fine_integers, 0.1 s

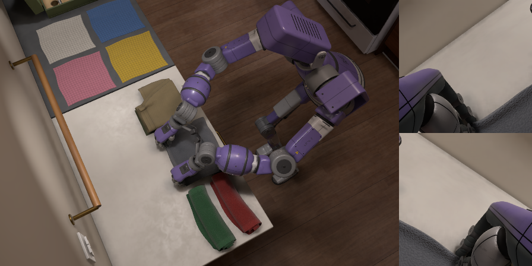R 688 -86 820, 7 3 -100, 100 -6 6, 0, tips 15 36 125, 21 52 126, 4 50 127, -13 48 122. L 697 76 820, 6 -4 -100, -100 5 -6, 0, tips 14 -37 124, 22 -52 126, 3 -49 125, -12 -47 122. Base. Camera 878 619 2415, -20 -39 -90, -89 46 0
68754,-8580,81985,22639,21385,1049,25,1480,3590,12488,2098,5185,12576,442,5047,12697,-1306,4817,12216,69669,7557,82010,-21467,22670,-1069,0,1435,-3677,12372,2195,-5161,12604,324,-4854,12531,-1225,-4737,12153,0,0,0

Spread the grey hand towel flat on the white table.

70097,-8812,82192,22348,21127,1581,0,2063,7946,10091,1865,2701,11274,516,3468,11751,-1285,4807,12175,70924,7277,82217,-21198,22406,-1622,0,2039,-7682,10171,1805,-2595,11282,558,-3515,11751,-1224,-4724,12151,-3,1,1
